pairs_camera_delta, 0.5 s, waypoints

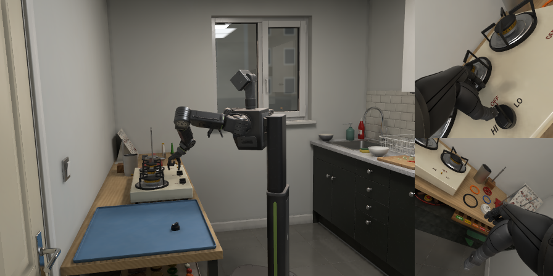R 62 -12 2657, 4 99 13, -99 3 11, 81, tips 13 -11 103, 18 89 104, 3 90 105, -10 91 102, -23 86 87. L -213 194 2238, 1 99 12, 100 0 -5, 31, tips 13 -9 105, 13 -69 106, 5 -37 62, -8 -34 56, -18 -33 50. Base. Camera 609, -3 -99 -14

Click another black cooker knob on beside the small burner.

R: position x=+0 y=+0 z=+0 rotation rx=+0.1 ry=+0.2 rz=+0.0 middle middle_x=+0 middle_y=-1 middle_z=+1 ring ring_x=+0 ring_y=+0 ring_z=+0 little little_x=-1 little_y=+2 little_z=-2 | L: position x=+1 y=+11 z=+1 rotation rx=-0.2 ry=+0.3 rz=+0.3 grip=+1 thumb thumb_x=+0 thumb_y=+1 thumb_z=+0 index index_x=+0 index_y=+0 index_z=+0 middle middle_x=+0 middle_y=+0 middle_z=-1 ring ring_x=+0 ring_y=+0 ring_z=+0 little little_x=+0 little_y=+0 little_z=+0 | base forward=+0 left=+0 turn_left=+0.0
